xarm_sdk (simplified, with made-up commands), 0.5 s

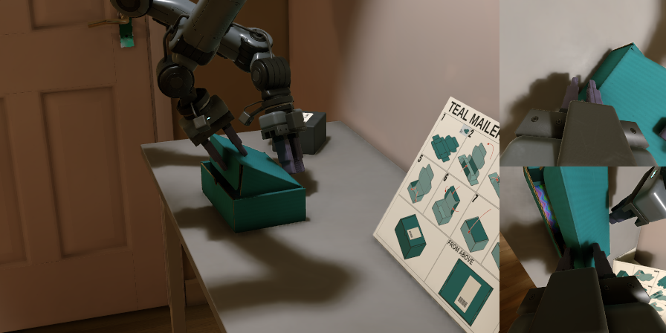R 354 -53 126, 50 1 -86, 86 2 50, 39. L 498 -20 68, 8 -42 -90, -86 -49 16, 19. Base. Camera -63 -1580 706, 27 90 -36, 95 -30 -4
right.set_servo_cartesian([353.8, -52.8, 126.4, 149.8, 0.0, 91.2])
right.set_gripper_position(348)
left.set_servo_cartesian([498.2, -20.3, 67.9, 170.2, -23.7, -56.1])
left.set_gripper_position(175)
base.move(0.0, 0.0, 0.0)

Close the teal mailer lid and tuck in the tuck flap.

right.set_servo_cartesian([345.3, -52.6, 103.1, 143.9, 0.0, 91.3])
right.set_gripper_position(492)
left.set_servo_cartesian([497.5, -20.4, 67.7, 170.1, -23.6, -56.1])
left.set_gripper_position(180)
